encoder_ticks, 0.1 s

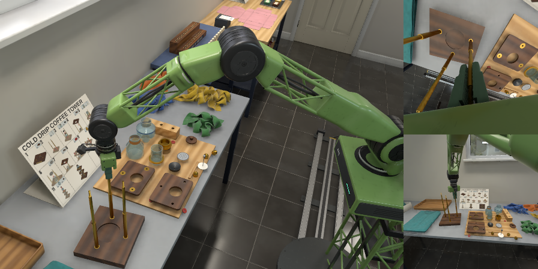R joints -14 59 69 0 51 168, 1035 244 254, 0 0 -100, 44 -90 0, 9. Torso joints 816. Base. Camera 693 1087 1189, 3 -78 -63, -99 -13 10
1888,2723,2838,2048,2631,3956,9,816,0,0,2048

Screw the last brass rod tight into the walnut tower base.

1888,2722,2839,2048,2632,3956,24,816,0,0,2048
